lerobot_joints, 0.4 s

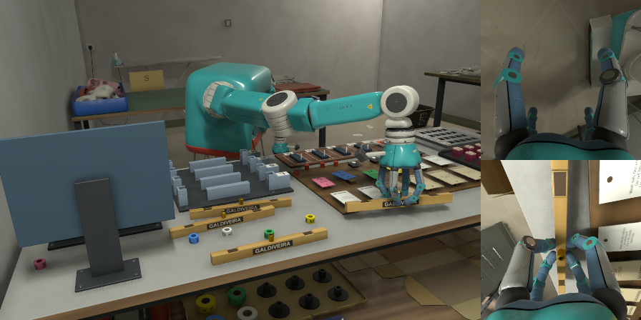R joints 76 63 -36 33 59 -97 -84, 573 -632 859, 6 -15 -99, 42 90 -11, 18, tips 0 -15 120, 16 0 121, 0 17 122, -16 0 121. L joints -7 84 -51 134 -147 56 8, 147 400 544, -1 1 -100, 57 -82 -1, 126, tips 0 73 123, 73 0 123, 0 -73 123, -73 0 123. Torso joints 283. Base. Camera 444 -1483 1241, -25 91 -33, 97 24 -4
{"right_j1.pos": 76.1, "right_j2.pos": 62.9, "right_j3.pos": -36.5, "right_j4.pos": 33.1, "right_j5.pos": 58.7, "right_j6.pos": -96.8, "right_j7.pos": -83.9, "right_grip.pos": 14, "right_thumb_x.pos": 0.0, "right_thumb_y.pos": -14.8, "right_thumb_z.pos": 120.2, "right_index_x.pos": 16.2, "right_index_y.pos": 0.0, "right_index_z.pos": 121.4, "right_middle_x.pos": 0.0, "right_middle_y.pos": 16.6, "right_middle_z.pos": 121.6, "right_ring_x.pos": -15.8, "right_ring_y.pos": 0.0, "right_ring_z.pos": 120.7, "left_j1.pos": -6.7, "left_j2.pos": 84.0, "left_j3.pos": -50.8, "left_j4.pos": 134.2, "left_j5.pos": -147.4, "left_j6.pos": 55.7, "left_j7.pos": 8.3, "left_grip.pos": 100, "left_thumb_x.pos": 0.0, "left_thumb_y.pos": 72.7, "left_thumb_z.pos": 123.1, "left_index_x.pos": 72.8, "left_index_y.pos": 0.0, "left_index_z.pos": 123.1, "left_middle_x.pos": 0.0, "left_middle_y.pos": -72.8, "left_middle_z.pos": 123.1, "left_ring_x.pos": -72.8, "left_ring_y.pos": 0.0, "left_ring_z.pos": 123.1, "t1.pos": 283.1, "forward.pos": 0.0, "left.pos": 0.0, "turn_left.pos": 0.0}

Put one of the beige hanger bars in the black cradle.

{"right_j1.pos": 66.9, "right_j2.pos": 72.6, "right_j3.pos": -27.8, "right_j4.pos": 55.0, "right_j5.pos": 63.9, "right_j6.pos": -107.8, "right_j7.pos": -51.8, "right_grip.pos": 3, "right_thumb_x.pos": 0.0, "right_thumb_y.pos": 9.2, "right_thumb_z.pos": 103.2, "right_index_x.pos": -21.8, "right_index_y.pos": 1.0, "right_index_z.pos": 87.4, "right_middle_x.pos": 0.0, "right_middle_y.pos": -21.4, "right_middle_z.pos": 86.6, "right_ring_x.pos": 20.2, "right_ring_y.pos": 1.0, "right_ring_z.pos": 89.7, "left_j1.pos": -6.7, "left_j2.pos": 84.0, "left_j3.pos": -50.8, "left_j4.pos": 134.2, "left_j5.pos": -147.4, "left_j6.pos": 55.6, "left_j7.pos": 8.2, "left_grip.pos": 100, "left_thumb_x.pos": 0.0, "left_thumb_y.pos": 72.7, "left_thumb_z.pos": 123.1, "left_index_x.pos": 72.8, "left_index_y.pos": 0.0, "left_index_z.pos": 123.1, "left_middle_x.pos": 0.0, "left_middle_y.pos": -72.8, "left_middle_z.pos": 123.1, "left_ring_x.pos": -72.8, "left_ring_y.pos": 0.0, "left_ring_z.pos": 123.1, "t1.pos": 283.1, "forward.pos": 0.2, "left.pos": 0.0, "turn_left.pos": 0.0}
